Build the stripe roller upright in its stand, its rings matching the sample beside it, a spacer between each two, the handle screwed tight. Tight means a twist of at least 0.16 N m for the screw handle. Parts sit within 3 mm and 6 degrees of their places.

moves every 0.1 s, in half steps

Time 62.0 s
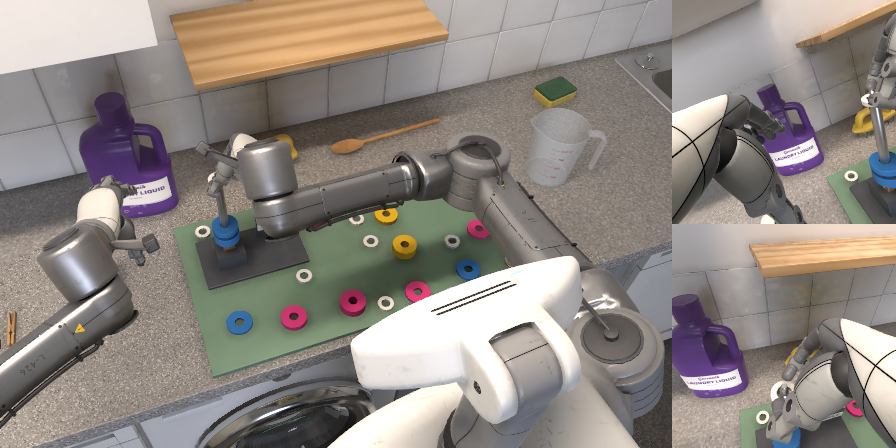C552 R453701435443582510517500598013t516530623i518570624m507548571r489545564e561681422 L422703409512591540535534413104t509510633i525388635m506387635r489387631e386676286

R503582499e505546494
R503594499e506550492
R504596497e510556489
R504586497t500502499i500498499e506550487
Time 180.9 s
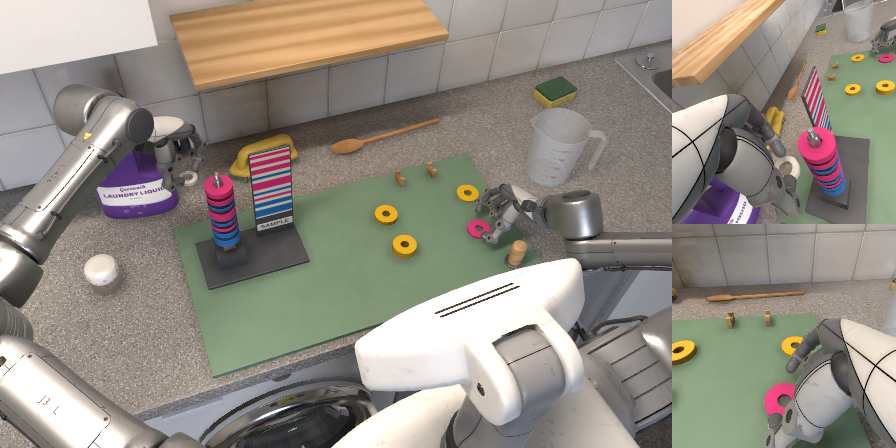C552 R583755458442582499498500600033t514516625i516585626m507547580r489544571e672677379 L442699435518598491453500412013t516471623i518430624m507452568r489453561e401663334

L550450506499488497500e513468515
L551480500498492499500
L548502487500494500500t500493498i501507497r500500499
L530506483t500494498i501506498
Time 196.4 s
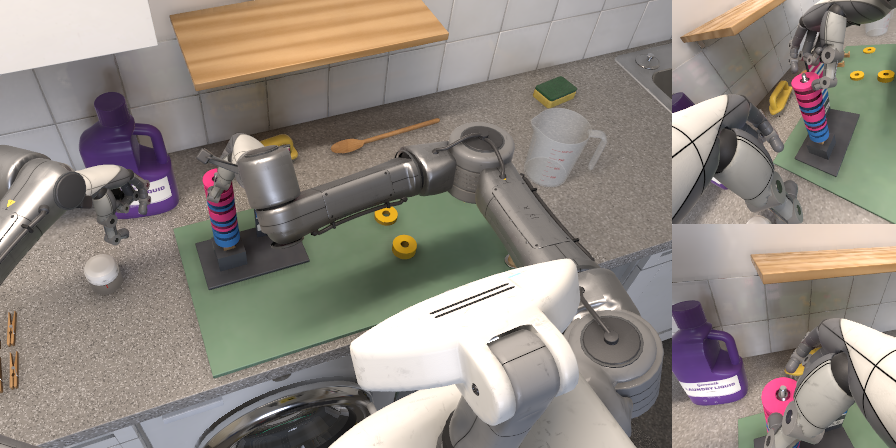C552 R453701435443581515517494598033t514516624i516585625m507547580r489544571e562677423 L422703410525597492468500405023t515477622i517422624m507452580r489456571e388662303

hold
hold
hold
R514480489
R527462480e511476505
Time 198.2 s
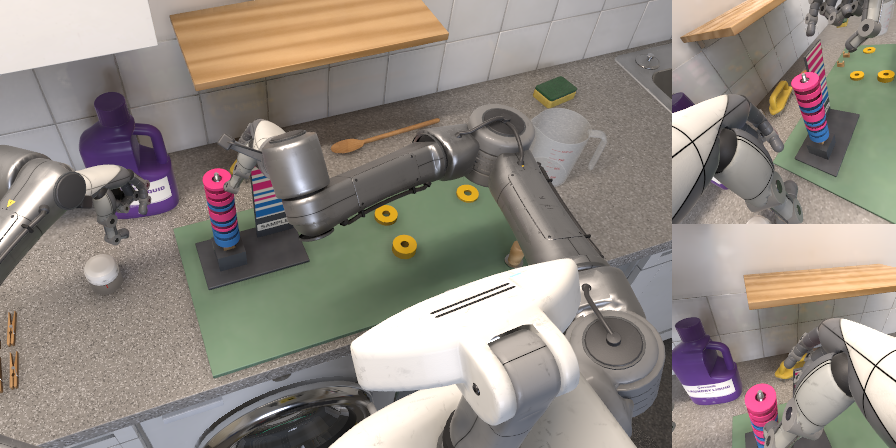C552 R463686427443581515517494598054t511506632i519600634m505553607r489544571e567669425 L422703410525597492468500405023t515477622i517422624m507452580r489456571e388662303

Ri506509501m501557528
Ri505503500m502534507
Rt500497499i503503500m501517500
Rm501507500
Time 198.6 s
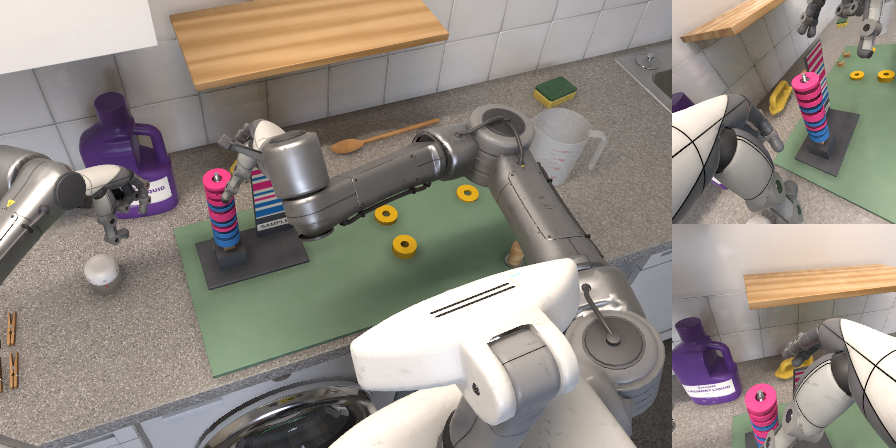C552 R463686427443581515517494598102t509491633i525611635m506609635r489544571e567669425 L422703410525597492468500405023t515477622i517422624m507452580r489456571e388662303

hold
R507500499t501504501i500497501m500497500
R529508500502492496500t501508501i500493501m500492500e532502506
R556516504503484493500t502511501i500490500m500490500e567500512
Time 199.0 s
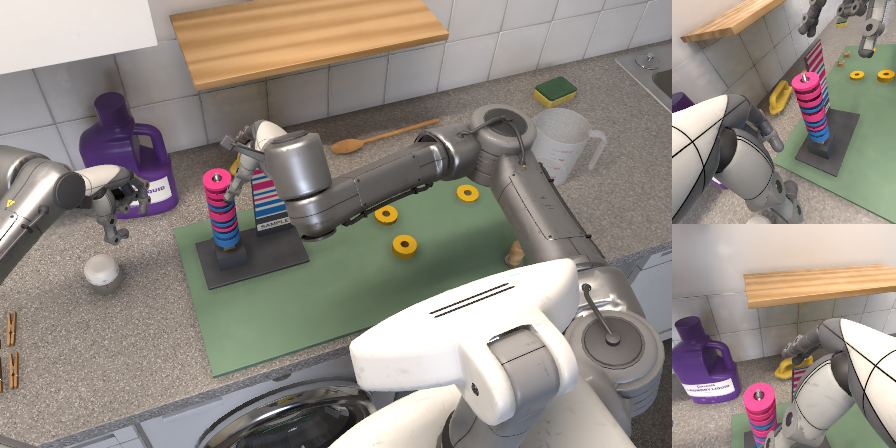C552 R465687427444581514515493599098t509494634i525609636m507609635r489544571e570669425 L422704410525596492468500405023t515477622i517422624m507452580r489456571e388662303

R583524508504476491500t502511500i500490499m500489500
R598528508507470490500t502510500i500491499m500489500
R604532509508466488500t502510500i500491500m500489500
R604532509507466486500t502510500i500490500m500490500e638504489
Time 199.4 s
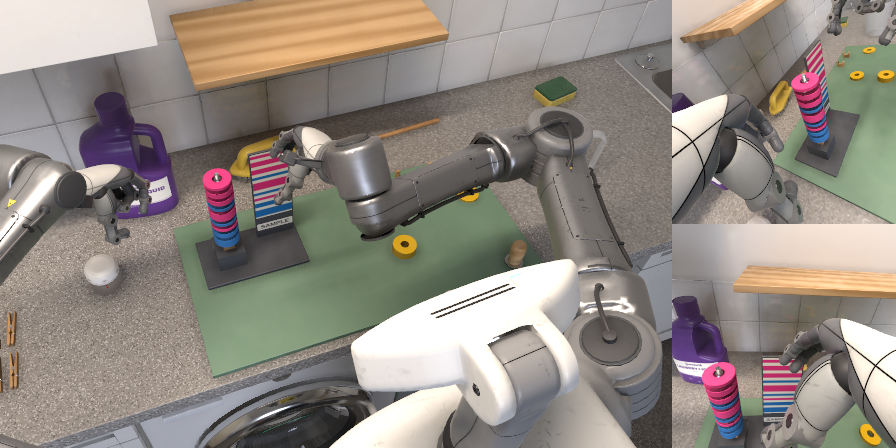C552 R481692428447584508498489599074t511506634i525597635m507596635r489544571e595672427 L423703410525597492468500405023t515477622i517422624m507452580r489456571e388663303

R603532511507466486500t502511500i500489500m500490500e643496477 Le502496510
R602532508506466487500t501509500i500489500m500495500e639492468
R602532508506468487500t500503500i500495500m500495500e632490458
R604534509506468487500t500502500i500497500m500496500e630484448
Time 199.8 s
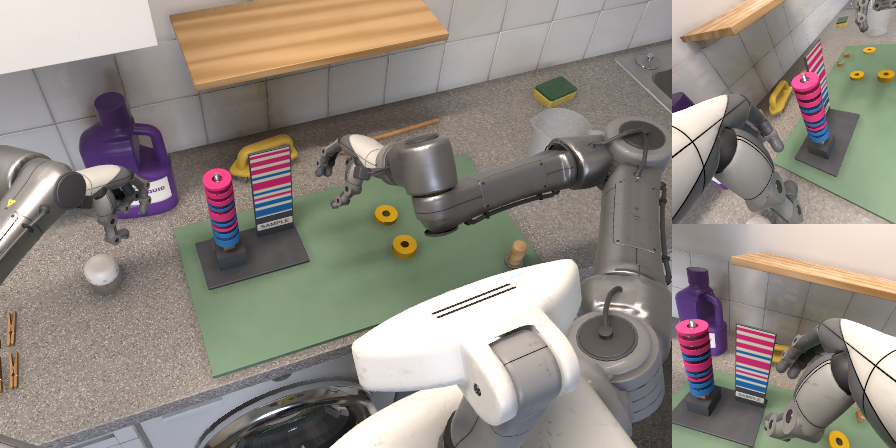C552 R506700430456590500469485594049t513518634i525583635m507585635r489544571e624670420 L423704410525596492468500405023t515477622i517422624m507452580r489456571e388662303

R604532509508466488500t500502500m500498500e626474438
R604534509508466488500t500499500
R602534508507466486500t499500500m500499500
R602536508507468486500t500505500i500497500m500497500r500500499
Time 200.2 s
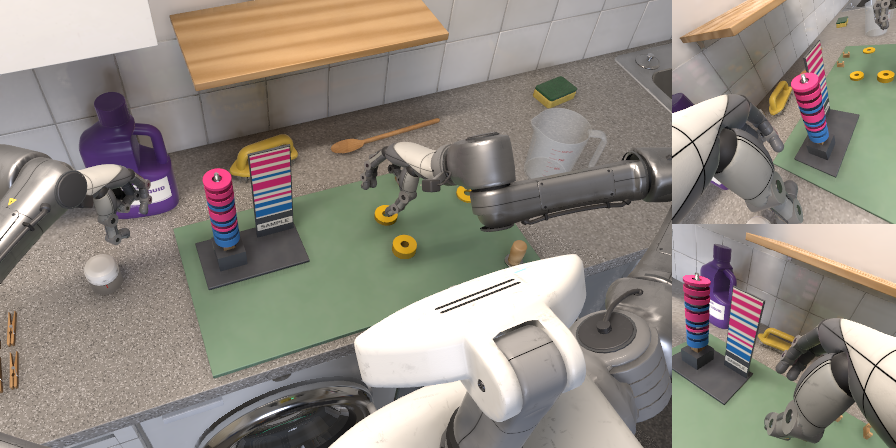C552 R528708432465594496446484582048t513518634i525582635m507583635r489544571e649664405 L423703410525597492468500405023t515477622i517422624m507452580r489456571e388661303

R601532510506468487500t500501500i500499500m500499500r500500501
R601532510506468487500t500503500i500499500m500499500r501500500
R600532507506468487500t500498500i500501500m500501500r500500501
R600532507508468488500
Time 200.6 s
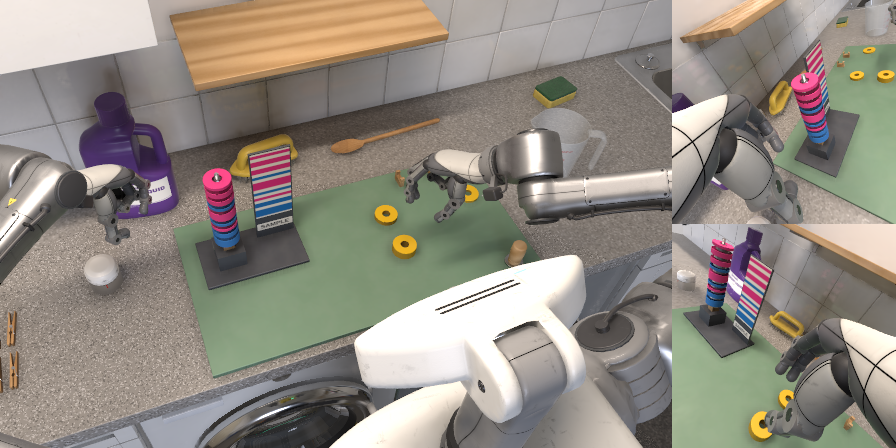C552 R549715434476597494426486566043t514521634i525581635m507581635r489544571e662652390 L423703410525597492468500405023t515477622i517422624m507452580r489456571e388661303

R600534509509468486500
R600534507507468486500
R600534507507466486500
R599532507507466486500
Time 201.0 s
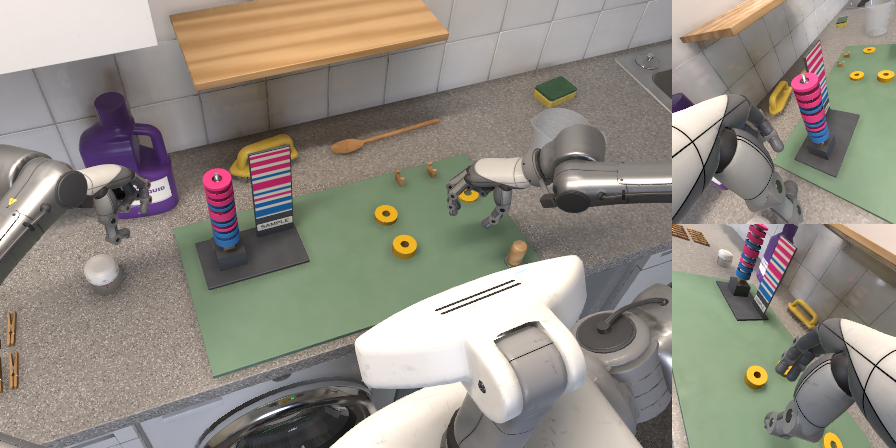C552 R572723436486599495412489546046t513520634i525581635m507582635r489544571e668644379 L423703410525597492468500405023t515477622i517422624m507452580r489456571e388661303

R599532505508466484500
R598534504508466484500
R591544503505468485500
R580552504504472486500
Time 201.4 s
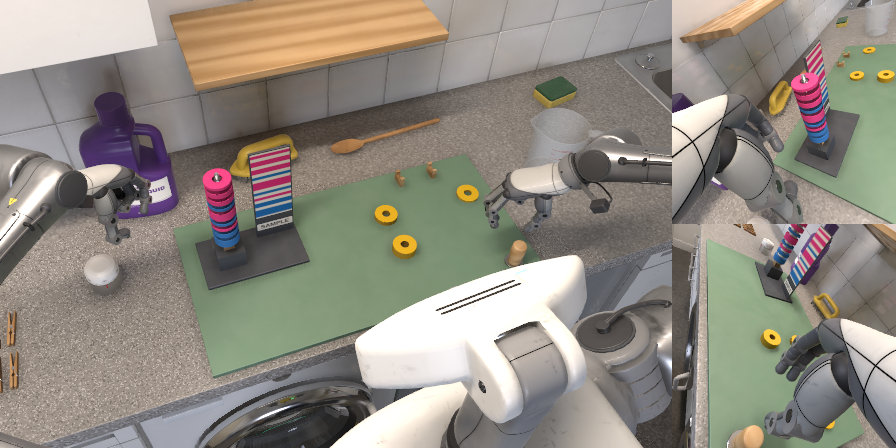C552 R590730437495600499404495527046t513520634i525581635m507582635r489544571e670642375 L423703410525597492468500405023t515477622i517422624m507452580r489456571e388661303

R550556501502480492500
R521552499500490496500
R506534496
R502510496
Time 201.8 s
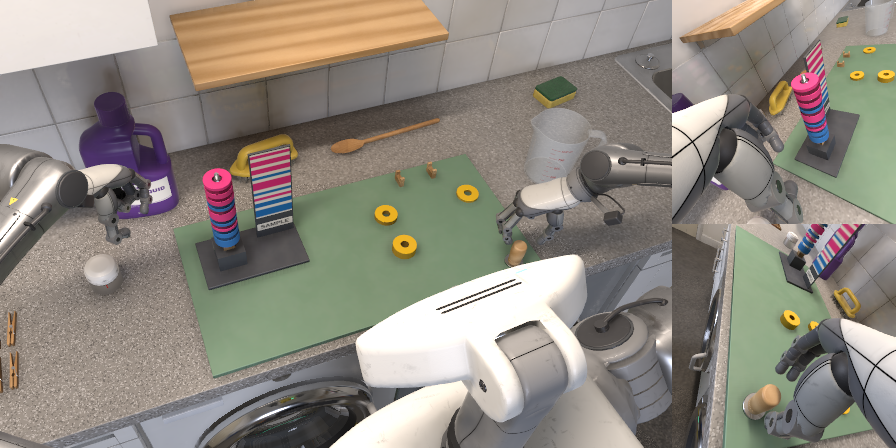C552 R599742438499600499401499515046t513520634i525581635m507582635r489544571e669645377 L423703410525597492468500405023t515477622i517422624m507452580r489456571e388661303

hold
hold
hold
hold
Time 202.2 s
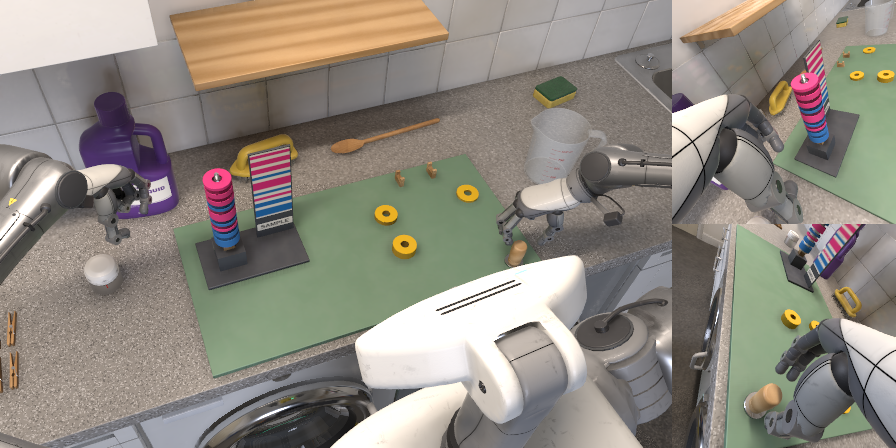C552 R600742438500600500401500515046t513520634i525581635m507582635r489544571e669645377 L423703410525597492468500405023t515477622i517422624m507452580r489456571e388661303

R496498498
hold
R497498496
hold
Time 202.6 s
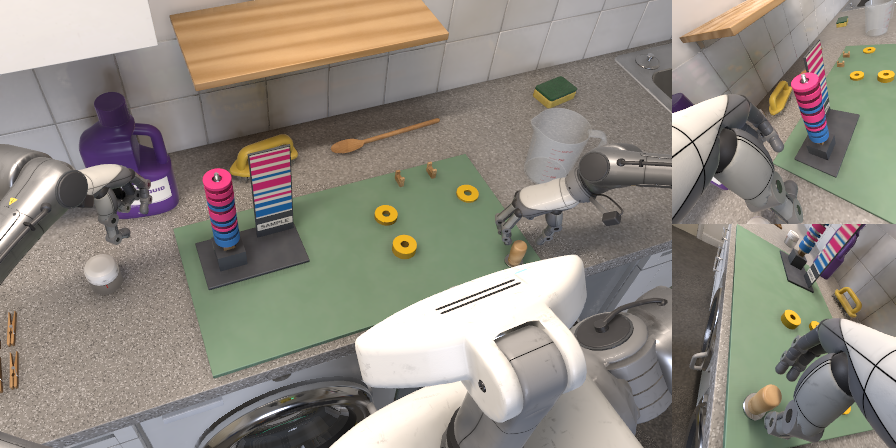C552 R599742438500600500401500515046t513520634i525581635m507582635r489544571e669645378 L423703410525597492468500405023t515477622i517422624m507452580r489456571e388661303

hold
hold
R500516496t500501500
R500532496t500507500i500498500m500497500r500500499
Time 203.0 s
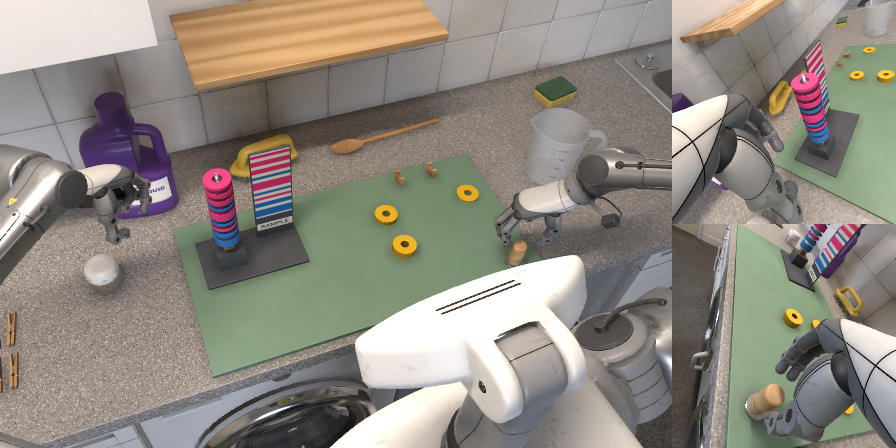C552 R599744437500600499401500515045t514520634i525581635m507582635r489544571e669645378 L423703410525597492468500405023t515477622i517422624m507452580r489456571e388661303

R499538497t500501500i500499500m500499500r500499500
R501532498t500504500i500498500m500498500
R501520498t501512498i500494500m500494499r500500498
Rt500503500i500498500m500497500r500501500
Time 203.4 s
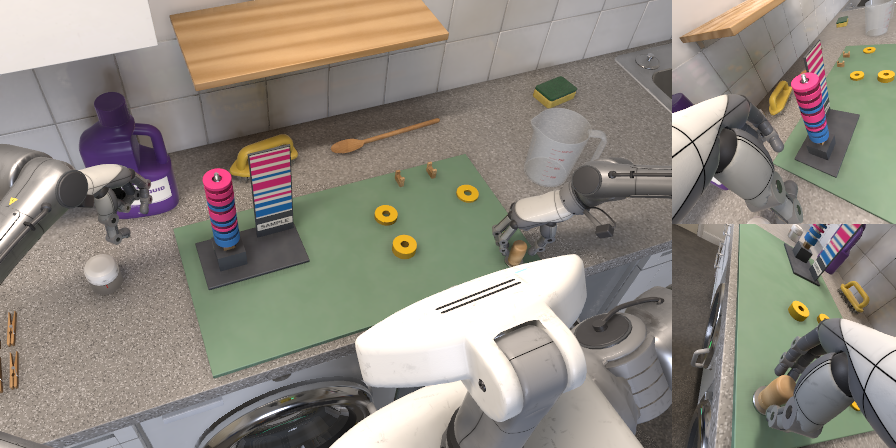C552 R599750438500600499401500515031t515529633i525577635m507577635r489543570e668649381 L423703410525597492468500405023t515477622i517422624m507452580r489456571e388661303

R500500496t500503500i500496500m500496500
Rt500501501i500496500m500496501r500500501
hold
Rt501503500i500496500m500495500
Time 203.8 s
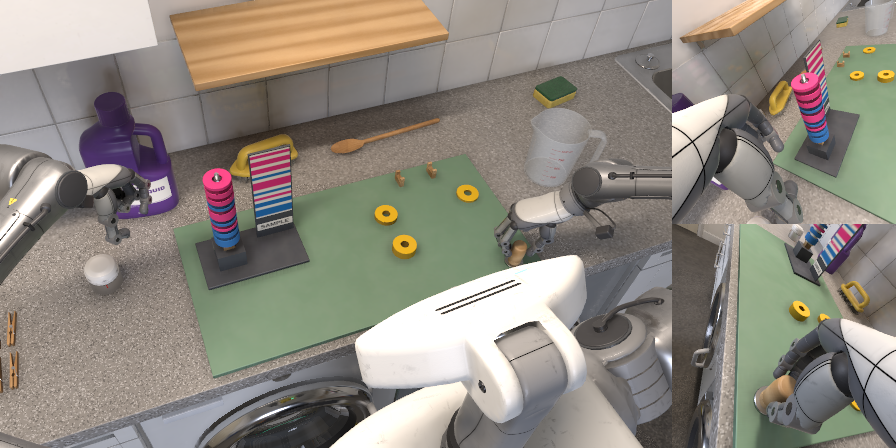C552 R599750437500600500401500515027t515530634i525573635m507574636r489544571e668649381 L423703410525597492468500405023t515477622i517422624m507452580r489456571e388661303

Rt501504500i500496500m500499500
Rt500499500i500495500
Rt500505499i500498500m500496499
Rt501515496i499494498m500491497r500500497
R499494497t502519495i499493498m500491497
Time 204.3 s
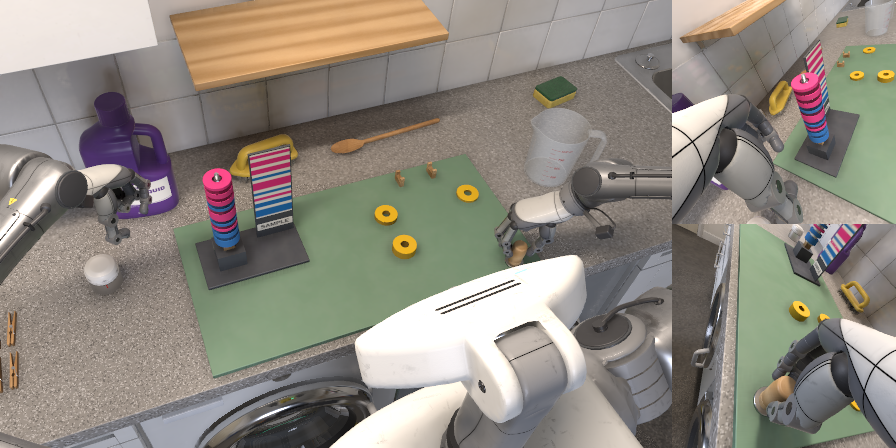C552 R599750437500600500401500515023t515531634i526570636m507571636r489544570e668649381 L423703410525597492468500405023t515477622i517422624m507452580r489456571e388661303

R496472498t502520493i499492497m500491496r500500497
R487446499t502519494m499490496r500500497
R461434495501496498500t501518494r500500497
R429436491500490500500t501518494r500500497
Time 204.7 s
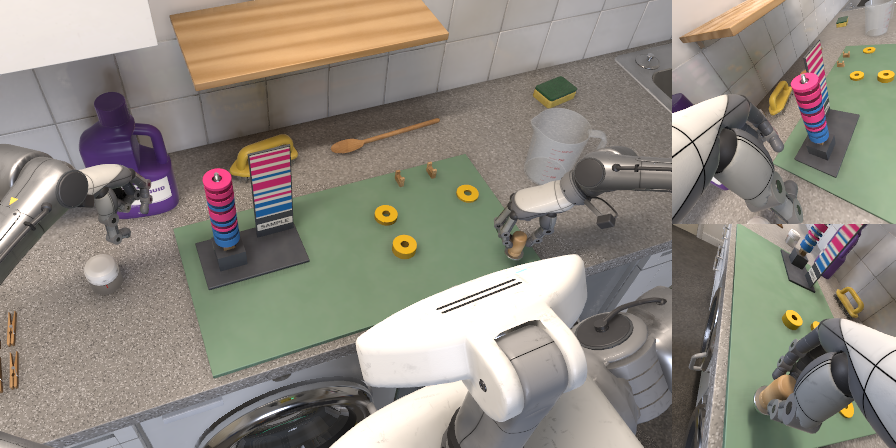C552 R595741437500600500401500514022t516533634i526570635m506571635r489544566e668646379 L423703410525597492468500405023t515477622i517422624m507452580r489456571e388661303

R409444492500488500500t501518494r500501497
R399452494500488500500t502520493i498490497m500489496r500501497
R397454494500488500500t502523492i498488497m500488495r500501497
R400454493501488503500t502526491i498487496m500486495
